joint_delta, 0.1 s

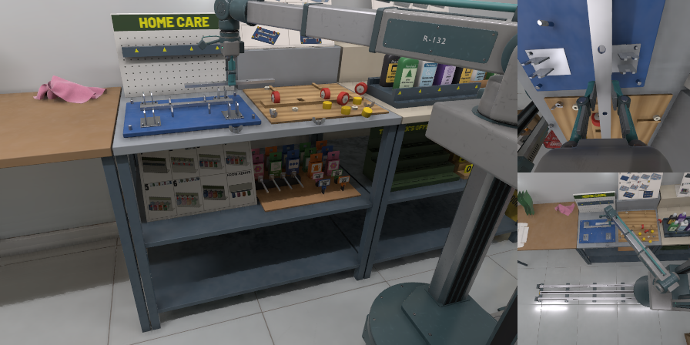R joints 54 92 180 183 0 -92 -56, 530 -667 903, 0 0 -100, 3 -100 0, 23. Torso joints 605. Base. Camera 744 518 1202, -23 -84 -49, -97 25 1

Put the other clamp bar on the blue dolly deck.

R439500505505503501560477
